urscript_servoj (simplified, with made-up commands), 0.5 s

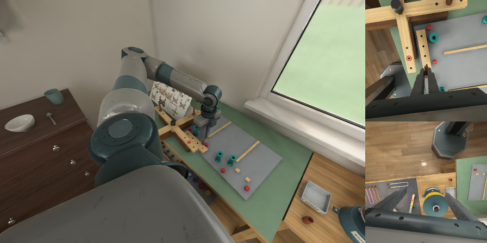R joints 112 48 -96 97 -74 98 -131, 604 -303 391, 0 0 -100, 0 100 0, 128. L joints 91 80 -109 133 77 -77 -28, 397 409 124, 0 0 -100, 99 13 0, 10. Torso joints 722. Base. Head 62 45. Camera 93 72 689, 33 62 -71, 88 -47 0
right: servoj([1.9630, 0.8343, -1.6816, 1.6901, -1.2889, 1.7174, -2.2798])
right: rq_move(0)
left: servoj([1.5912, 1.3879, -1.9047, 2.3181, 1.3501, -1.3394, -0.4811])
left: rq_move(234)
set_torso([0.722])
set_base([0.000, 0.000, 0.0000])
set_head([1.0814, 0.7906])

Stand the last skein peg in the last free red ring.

right: servoj([1.9619, 0.8334, -1.6819, 1.6871, -1.2895, 1.7171, -2.2818])
left: servoj([1.6326, 1.6169, -1.8411, 2.4311, 1.4063, -1.4388, -0.6109])
left: rq_move(254)
set_base([0.000, 0.000, -0.0004])
